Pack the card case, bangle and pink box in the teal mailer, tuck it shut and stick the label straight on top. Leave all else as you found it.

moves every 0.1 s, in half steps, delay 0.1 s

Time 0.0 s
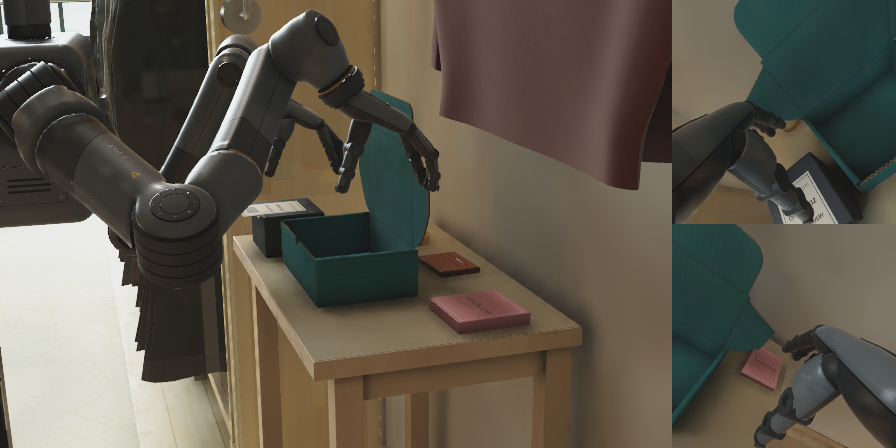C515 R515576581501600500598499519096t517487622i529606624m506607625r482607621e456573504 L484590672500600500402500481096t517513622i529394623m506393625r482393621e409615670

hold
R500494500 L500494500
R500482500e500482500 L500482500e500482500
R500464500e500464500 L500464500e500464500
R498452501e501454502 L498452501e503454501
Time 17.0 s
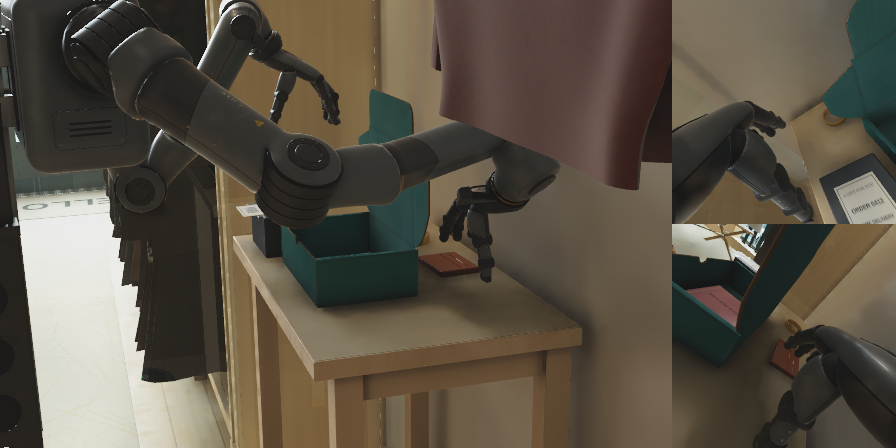C515 R548613614491598518470480593096t517482619i530612620m506613621r481613618e487566535 L483573695500600500407500463096t517513622i529394623m506393625r482393621e410597679

R483506608480496500500
R485506603480496500500
R487508583484498498500
R489508560490498498500
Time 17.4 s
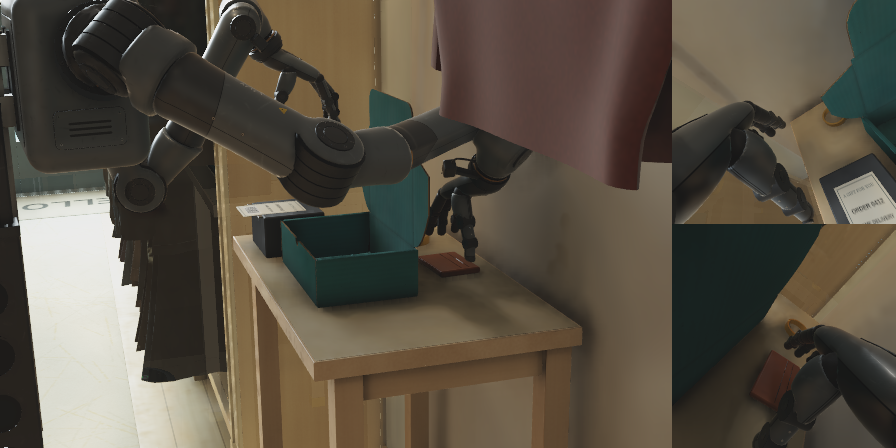C515 R544615636490599503467494594096t517482619i530612620m506613621r481613618e494564552 L483573695500600500407500463096t517513622i529394623m506393625r482393621e410597679

R494504531496500500500
hold
hold
hold
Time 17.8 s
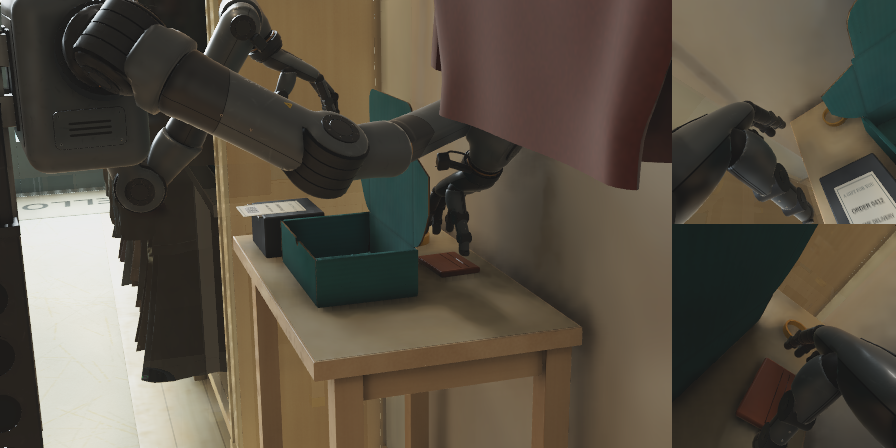C515 R543615642490600499467497594096t517482619i530612620m506613621r481613618e496563559 L483573695500600500407500463096t517513622i529394623m506393625r482393621e410597679

hold
Re511478491
R499500503e522456486
Re525448487
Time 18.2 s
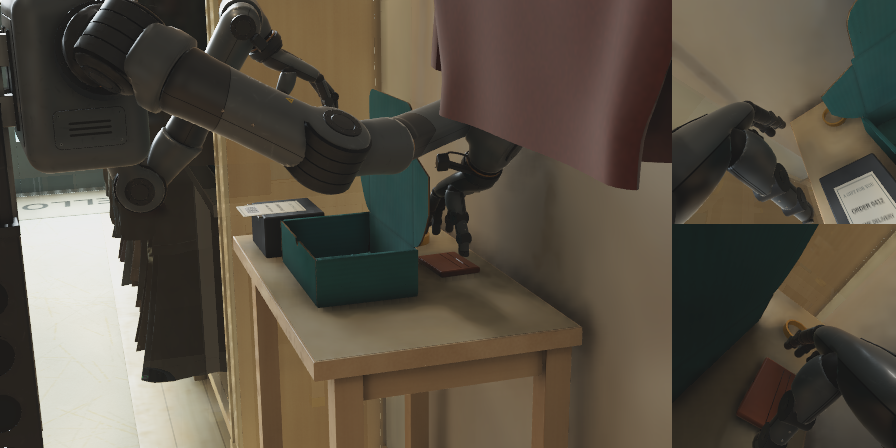C515 R543615642491600500467497594096t517482619i530612620m506613621r481613618e498559557 L483573695500600500407500463096t517513622i529394623m506393625r482393621e410597679

Re522448490
R502498499e519446494
Re517446499
Re515448504
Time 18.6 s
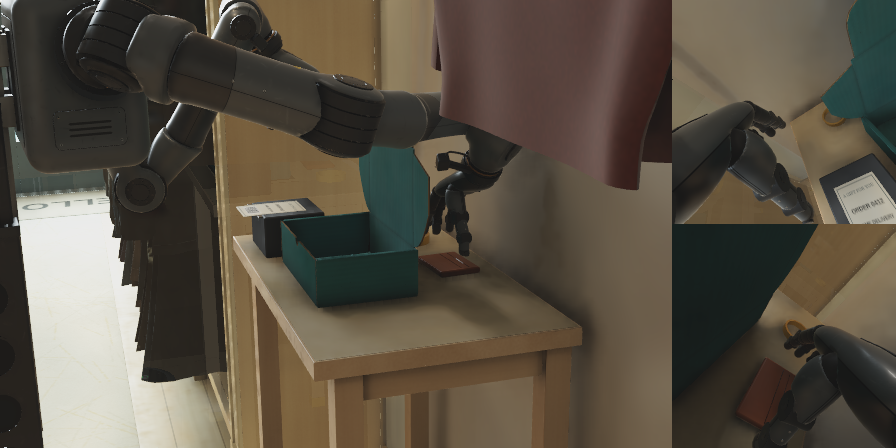C515 R543616642491600500467497594096t517482619i530612620m506613621r481613618e501550556 L483573695500600500407500463096t517513622i529394623m506393625r482393621e410597679

Re512450508
R500498500e512452512
R501498497e509466509
hold
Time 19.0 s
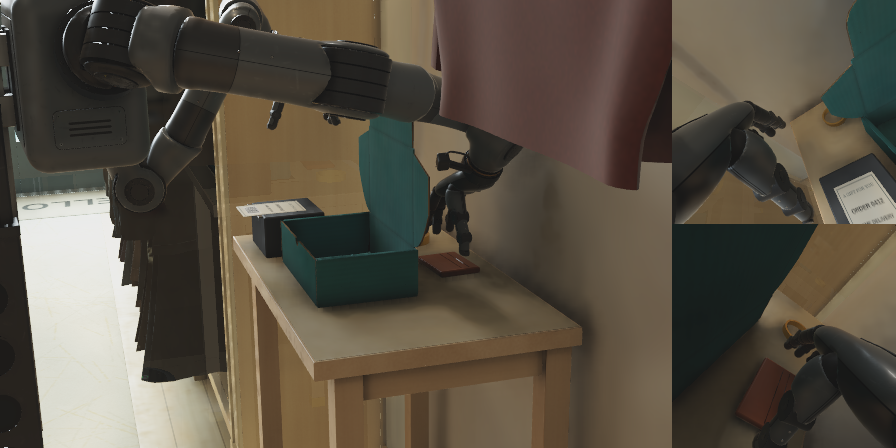C515 R543616642490600500467497594096t517482619i530612620m506613621r481613618e504539558 L483573695500600500407500463096t517513622i529394623m506393625r482393621e410597679

hold
hold
R498516505
R496532511
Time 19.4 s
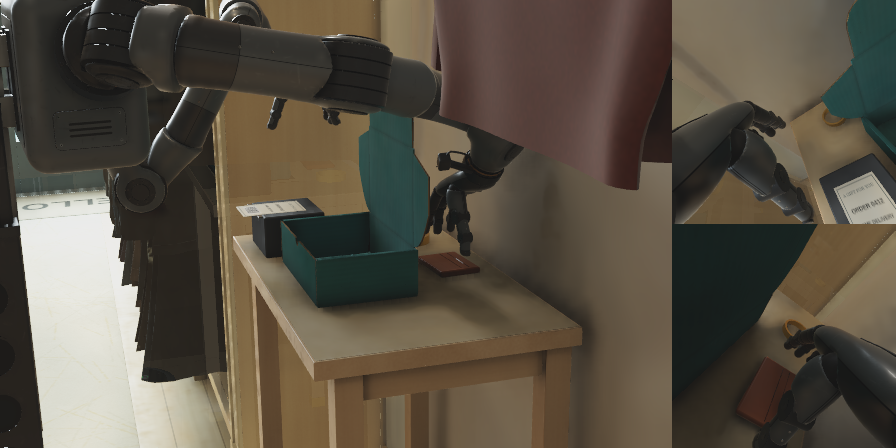C515 R543616642490600500467497594096t517482619i530612620m506613621r481613618e505538558 L483573694500600500407500463096t517513622i529394623m506393625r482393621e410597679

R495538509
R498536505
R500532500
R499528498
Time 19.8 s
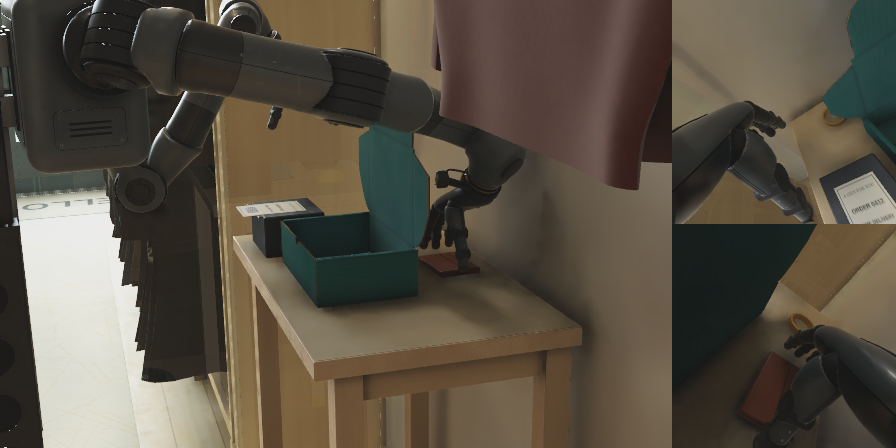C515 R543624644490599500467497594096t517482619i530612620m506613621r481613618e504542561 L483573695500600500407500463096t517513622i529394623m506393625r482393621e410597679

R499518498
R500508500499498498500
hold
Rt500502502i500497502m500497502r500497502
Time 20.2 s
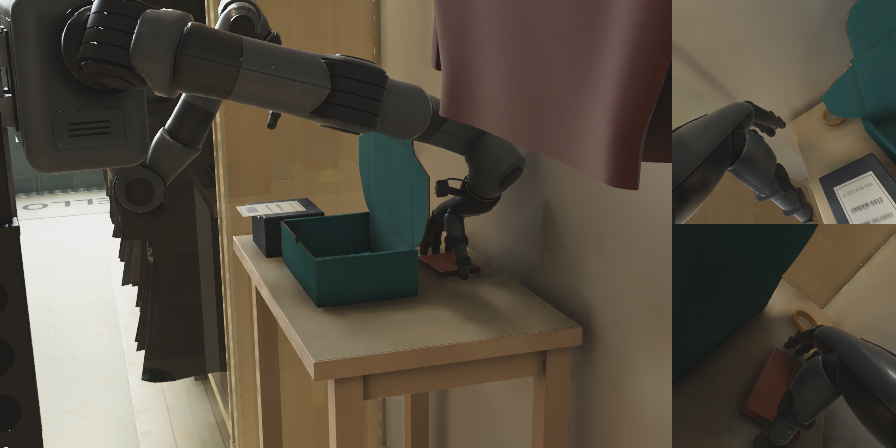C515 R543626643491600500466496594096t517481619i530612620m506614621r481613618e503544562 L483573694500600500407500463096t517513622i529394623m506393625r482393621e410597679

Rt500505503i499494503m500495503r500495503 L501500502
R498508501t500506503i499493503
Rt499508503i499494503m500494503r501494502
Rt499508503m500493502r501494501
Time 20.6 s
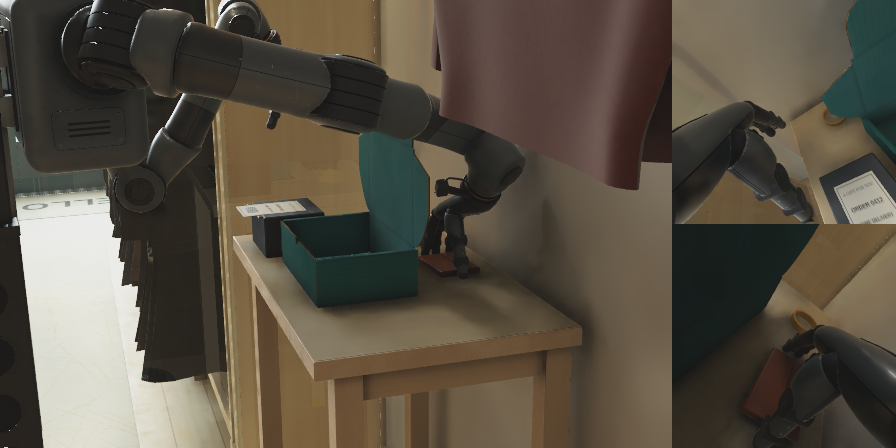C515 R543625644491600501466496594096t517484621i529605624m506612623r482607621e503544562 L483573694500600500407500463096t517513622i529394623m506393625r482393621e410597679

hold
R499510498t500506502i500497501m500493502r500496500
Rt500502501i500501500r500496500
R500510496r500496500
Rr500501500
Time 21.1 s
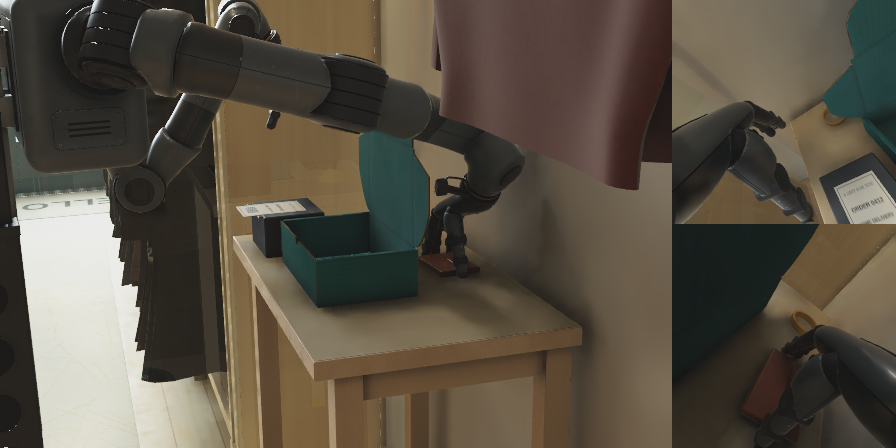C515 R543625644491600501466496594096t517485621i529603625m506611623r483601621e503544562 L483573695500600500407500463096t517513622i529394623m506393625r482393621e410597679

Rt500502501
Rr500501500 L504500498
Rt500506502i500498501m500497501
Rt500510503i500496501m500496501 L502502499
R500508496t500514504i500493502m500494501r500499500
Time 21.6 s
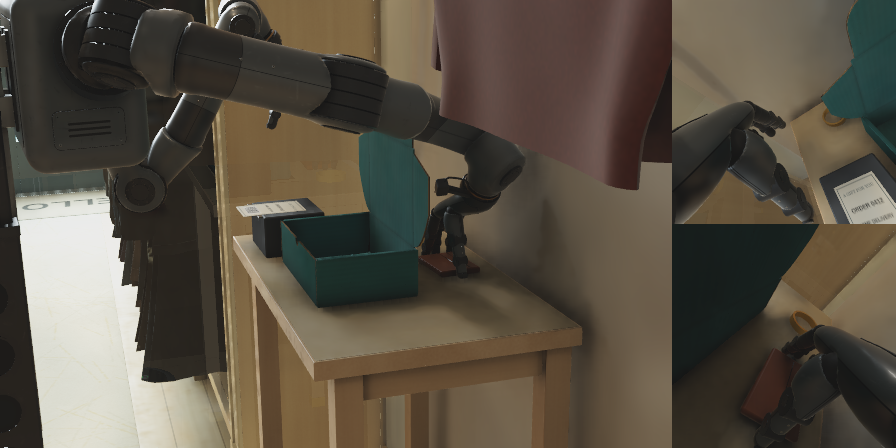C515 R543625644491600501466496594096t517486621i529603625m506611623r482602621e503544562 L483573694500600500407500463096t517513622i529394623m506393625r482393621e411597679

R500496496
R499482498m500493502r500498500e504480494
R500464500t501512503i499491502m500495501r500497501
R501448502
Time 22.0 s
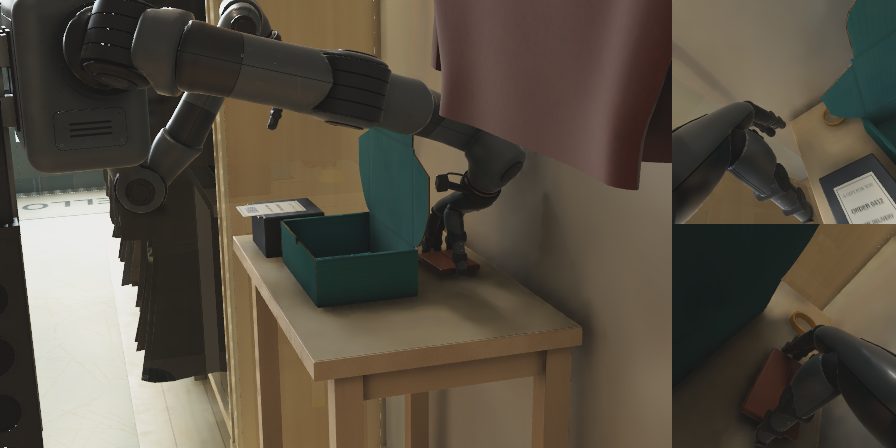C515 R543623643491600500466497594096t517489622i529603624m506605625r482603621e504543561 L483573694500600500407500463096t517513622i529394623m506393625r482393621e410597679

R499442503 L496498502
R498444501
R498454501 L500500500
R500466500
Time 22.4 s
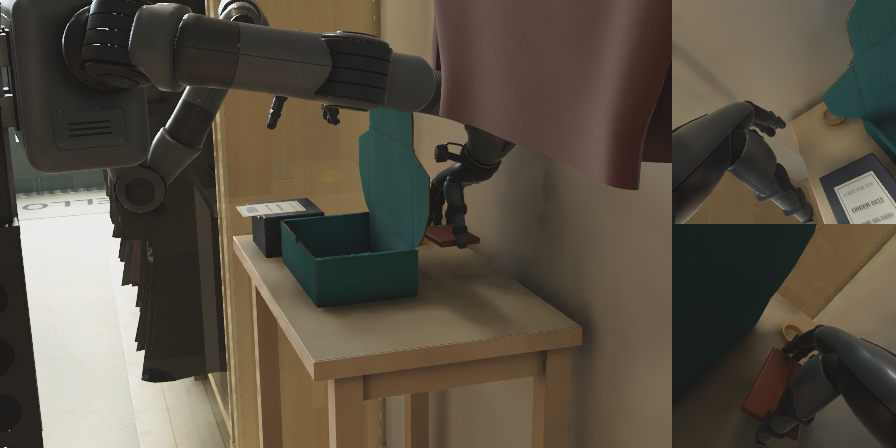C515 R543611643491600499466498594096t517489622i529603624m506604625r482602621e505537558 L483573695500600500407500463096t517513622i529394623m506393625r482393621e410597679

R500482500
hold
hold
hold
R500482500e501484497
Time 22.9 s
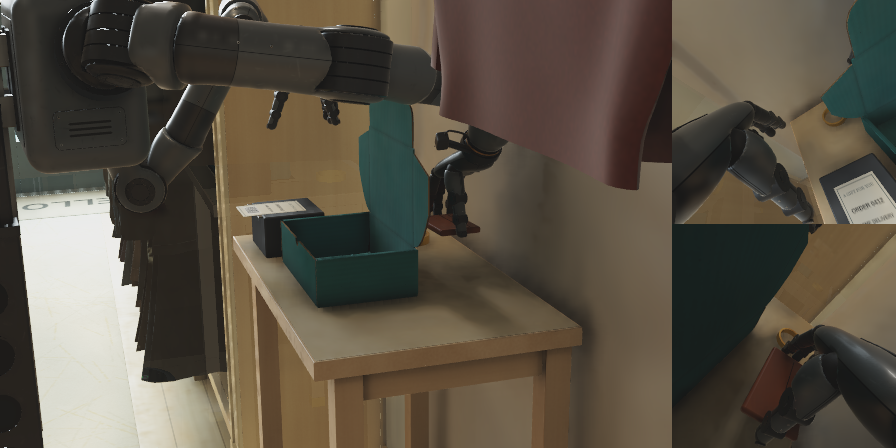C515 R543608644491600499466498594096t517489622i529603624m506604625r482602621e505534557 L483573695500600500407500463096t517513622i529394623m506393625r482393621e410597679

R498460501e500472491
R495438504500502500500e502464490
R493424508
R488414512499502503500
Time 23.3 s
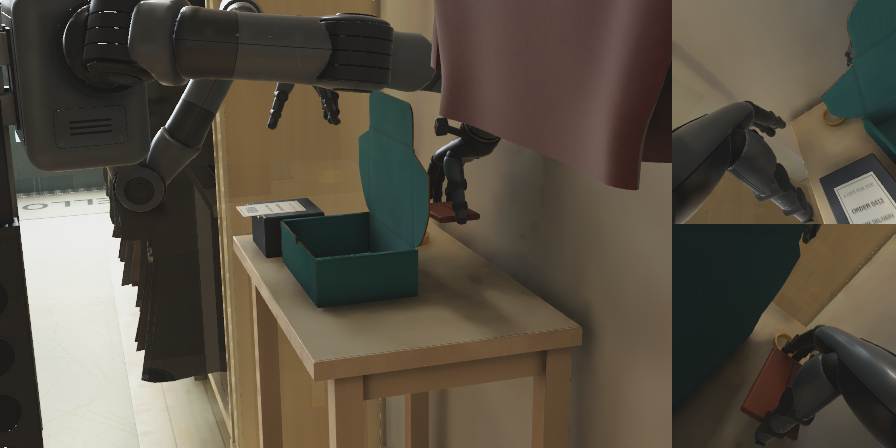C515 R542598644491600499467498594096t517489622i529603624m506604625r482602621e505527555 L483573695500600500407500463096t517513622i529394623m506393625r482393621e410597679

R482408519499502503500
R476408524496504502500t500510503i499491503e497450497
R473410527496504502500e498452505 L500500500
R468412532497504503500e498458510
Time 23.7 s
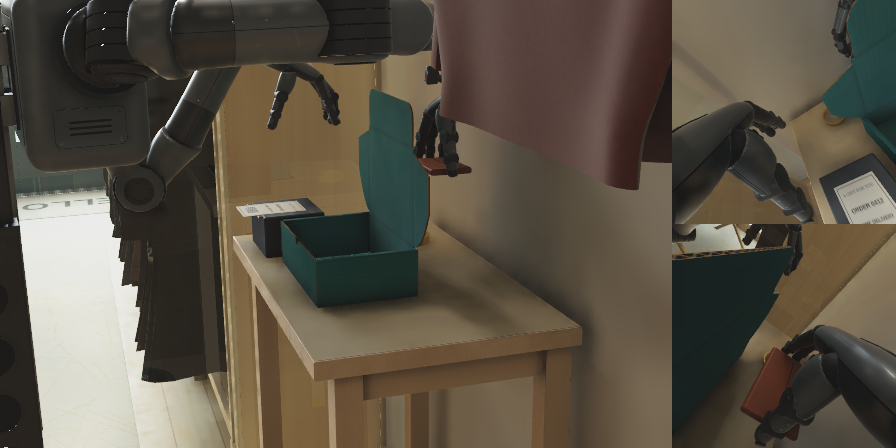C515 R538579648490599498469499595096t517488622i529602625m506604625r482602621e505518554 L483573695500600500407500463096t517513622i529394623m506393625r482393621e410597679

R466412533497504503500e497458512
R465414535496504502500e497460517
R464416536496504502500e495462518
R460420538497504503500e492458521
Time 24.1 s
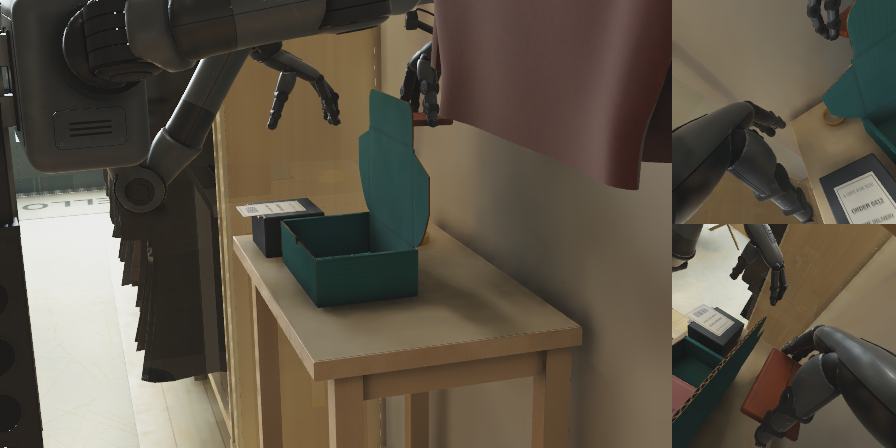C515 R532563654489599496472501596096t517488622i529602625m506604624r482602621e504511556 L483573695500600500407500463096t517513622i529394623m506393625r482393621e410597679

R455422537497504503500
R446430537495506504500
R435442536495506504500
R423474528496504502500
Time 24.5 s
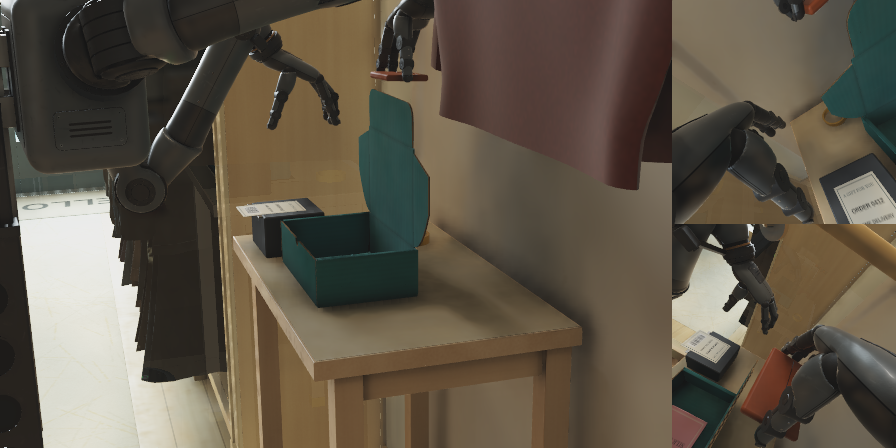C515 R522546662486599493475503597096t517488622i529602625m506604624r482602621e502503561 L483573695500600500407500463096t517513622i529394623m506393625r482393621e410597679

R417506520496504502500e493480494
R422540507e496490486
R432562495e500502480
R441576487e503512477
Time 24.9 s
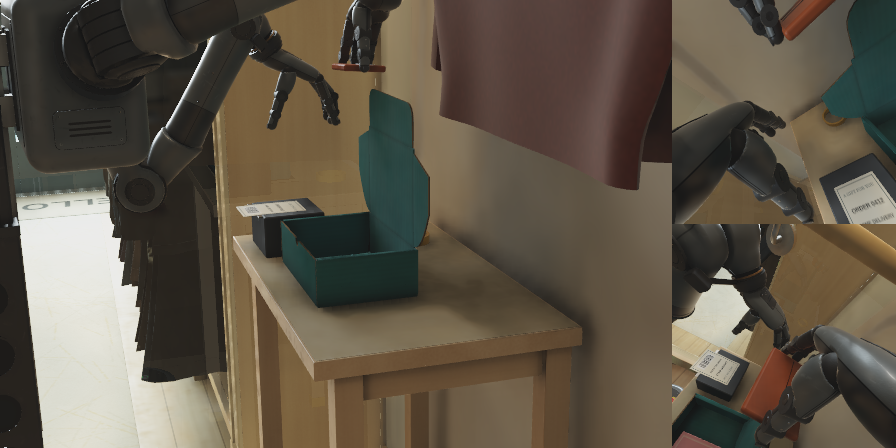C515 R505546666485598491478506597096t517488622i529602625m506604624r482602621e501498560 L483573695500600500407500463096t517513622i529394623m506393625r482393621e410597679

R449578483501502502500e502512479
R453584479
R459584472502502499500
R469584466503502497500
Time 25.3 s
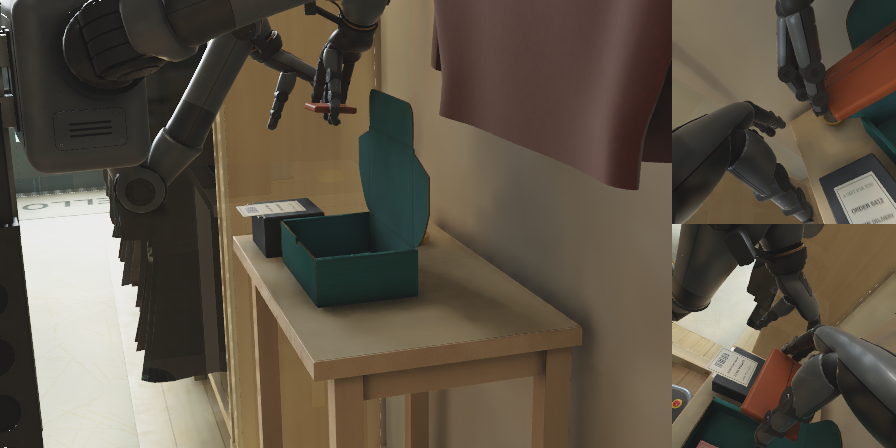C515 R493564663484598491479505598096t517488622i529602625m506604625r482602621e501501556 L483573695500600500407500463096t517513622i529394623m506393625r482393621e410597679

R479586457503504497500e500514470
R493582446504504498500e496514458
R506576440505506498500
R519570435505506496500t501510503
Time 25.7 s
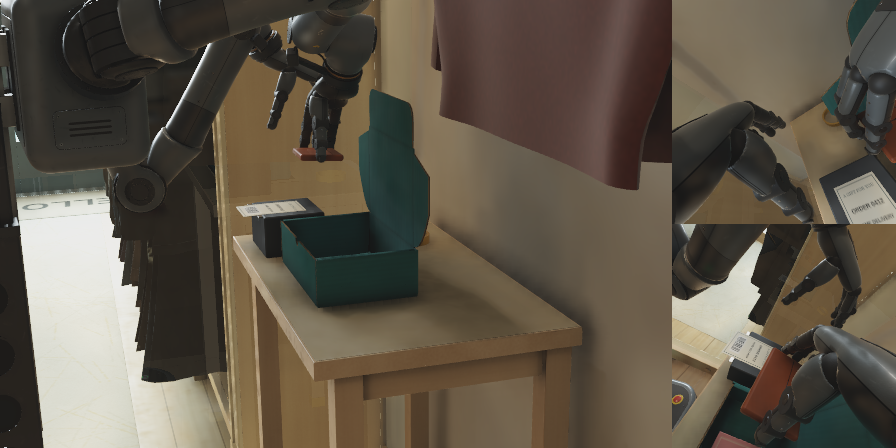C515 R489584653486599494482503598096t517488622i529602625m506604625r482602621e501506546 L483573695500600500407500463096t517513622i529394623m506393625r482393621e410597679

R528562430505506496500
R534558430505508496500
R535556432505508496500e481516447
R529546443505506496500e483510462
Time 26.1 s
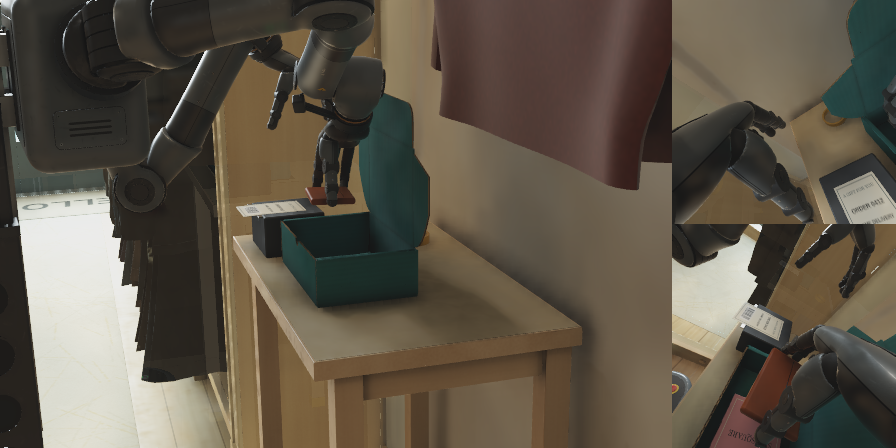C515 R495596640489599499487500599096t517488622i529602625m506603625r482602621e499510536 L483573695500600500407500463096t517513622i529394623m506393625r482393621e410597679

R523534459503504497500
R513518479501502497500
hold
R500500500
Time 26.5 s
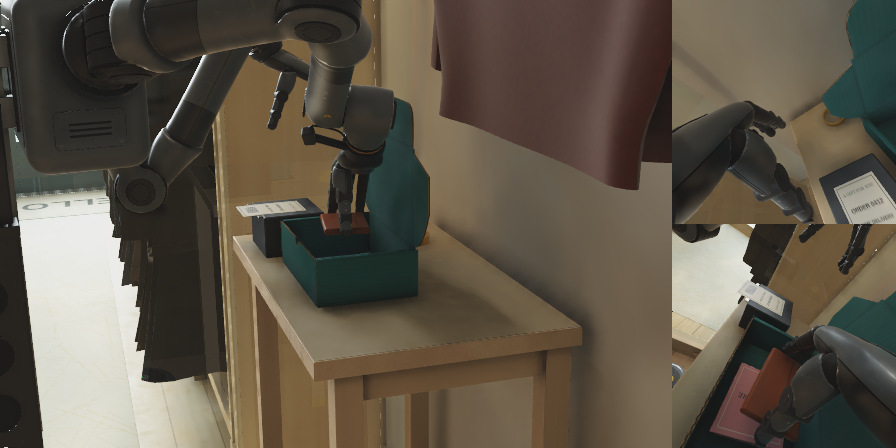C515 R500603631491600502490497599096t517488622i529602625m506603625r482602621e496512529 L483573694500600500407500463096t517513622i529394623m506393625r482393621e411597679

hold
R500502500
R500516500
R500536500
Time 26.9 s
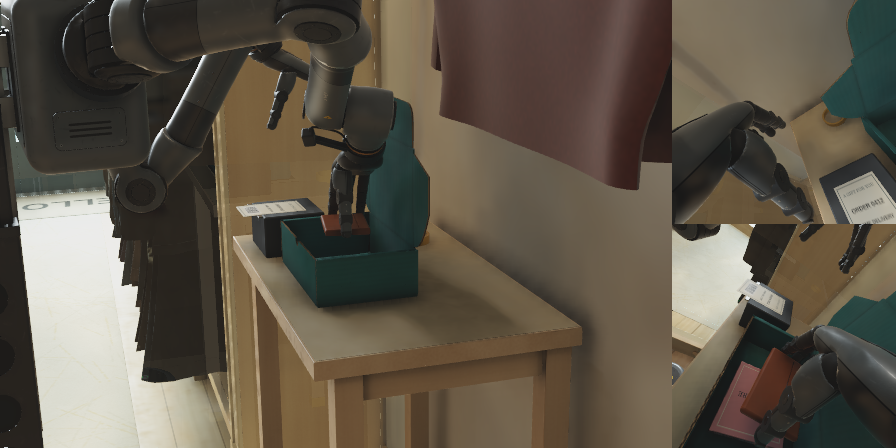C515 R500604631491600502490497599096t517488622i529602625m506603625r482602621e496512530 L483573695500600500407500463096t517513622i529394623m506393625r482393621e410597679

R500550500
R500556500
R500548500
R499536498
